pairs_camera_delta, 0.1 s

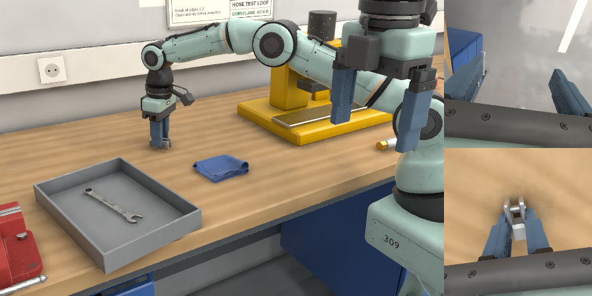R -163 -21 1123, -5 90 43, -34 39 -86, 24. L 187 -27 533, 0 91 41, 52 36 -78, 94. Camera 470, 0 -91 -42

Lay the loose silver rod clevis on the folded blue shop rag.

R: position x=+0 y=-10 z=-5 grip=-24
